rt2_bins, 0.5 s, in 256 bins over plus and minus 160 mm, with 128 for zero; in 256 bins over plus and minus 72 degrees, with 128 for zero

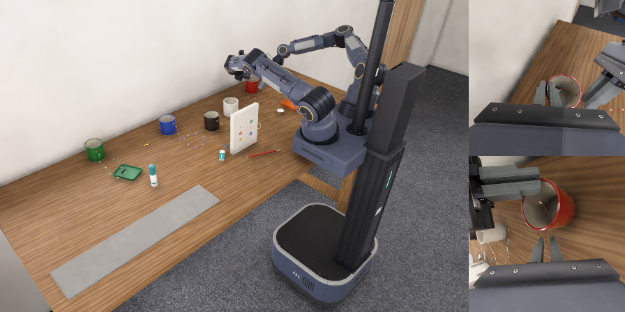R 612 -99 47, 16 56 -81, 19 -83 -53, 12. L 710 -81 78, 24 -72 -65, -95 -30 -1, 6. Base. Camera -634 1332 1011, 57 -56 -61, -70 -72 1

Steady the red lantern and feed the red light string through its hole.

0 128 128 130 128 128 128 255 128 128 128 128 128 128 242 128 128 128
